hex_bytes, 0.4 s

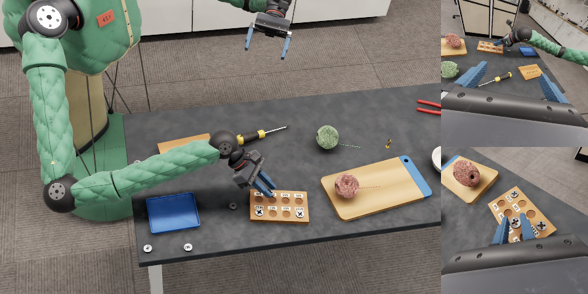R 228 1541 1062, 71 62 -33, -43 0 -90, 24. L 213 1352 1477, -24 34 -91, -97 -7 23, 110. Camera 1611, 4 78 62, 100 -5 0

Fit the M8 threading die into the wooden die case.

7F57158D18397F97D5FFF7FB7FB7F48028007FF000
